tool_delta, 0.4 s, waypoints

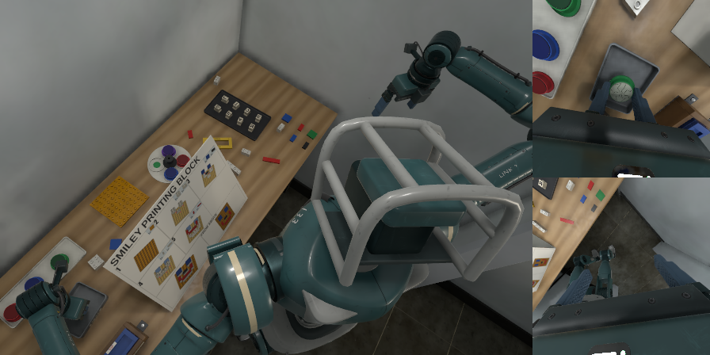R 457 679 564, 0 100 0, 93 0 37, 110. L -357 1007 71, 0 100 0, 98 0 -19, 39. Base. Camera 1061, 14 89 43, 99 -15 0

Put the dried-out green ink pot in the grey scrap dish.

R500500500 L498499530500500500510 B500500500
